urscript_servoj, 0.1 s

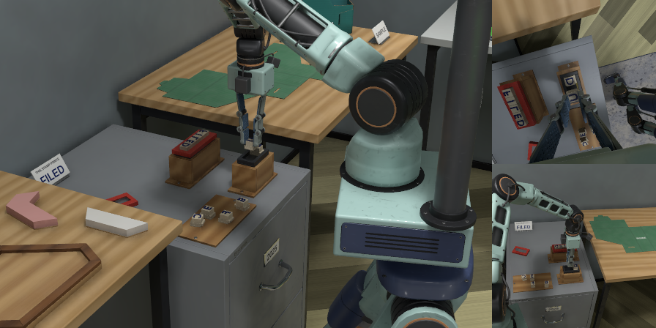R joints 21 62 -51 91 55 56 16, 344 -446 846, -1 0 -100, -96 29 1, 21. Torso joints 379. Base. Camera 40 1317 1694, 16 -87 -46, -98 -18 0
servoj([0.3751, 1.0747, -0.8887, 1.5851, 0.9602, 0.9747, 0.2794])
rq_move(216)
set_torso([0.379])
set_base([0.000, 0.000, 0.0000])

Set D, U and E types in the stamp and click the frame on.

servoj([0.3845, 1.0854, -0.8809, 1.5803, 0.9669, 0.9629, 0.2734])
rq_move(225)
